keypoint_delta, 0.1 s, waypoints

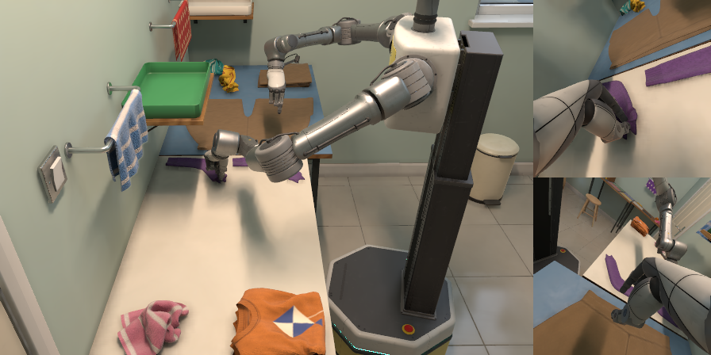R 47 821 1688, 0 100 0, -3 0 -100, 22, tips 14 24 134, 16 78 136, 7 47 80, -11 43 72. L -179 969 1415, 0 100 0, 51 0 -86, 0, tips 17 -42 133, 19 -58 133, 7 -49 68, -11 -47 60. Base. Camera 984, 0 57 82, 100 1 0

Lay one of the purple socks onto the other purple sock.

R500499501500501496501501505t500499500i500500500m500500499r500500499 L500503499500500501500500501t500489497i501509497m500501501r500500500 B500500500
